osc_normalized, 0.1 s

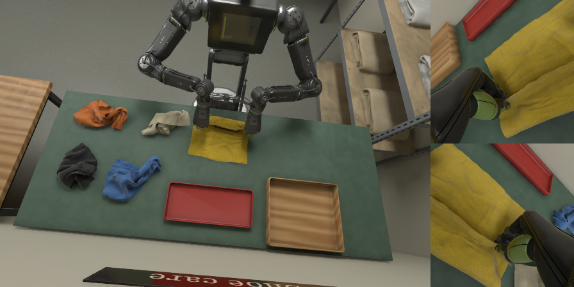R 454 -109 44, -15 -1 -99, 99 0 -15, 0, tips 15 45 123, 22 51 126, 5 49 126, -12 47 122, -27 49 109. L 457 104 44, -15 -1 -99, -99 -1 15, 0, tips 15 -42 124, 22 -52 126, 4 -51 125, -13 -47 122, -28 -49 109. Base. Camera 899 -91 1005, -34 4 -94, -9 99 8

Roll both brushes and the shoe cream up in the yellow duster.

[0.028, 0.001, -0.009, -0.002, 0.036, -0.001, 1.00, 0.000, 0.000, 0.000, 0.000, 0.000, 0.000, 0.000, 0.000, 0.000, 0.000, 0.000, 0.000, 0.000, 0.000, 0.000, 0.023, -0.002, -0.009, 0.004, 0.033, 0.000, 1.00, 0.000, 0.000, 0.000, 0.000, 0.000, 0.000, 0.000, 0.000, 0.000, 0.000, 0.000, 0.000, 0.000, 0.000, 0.000, 0.000, 0.000, 0.000]
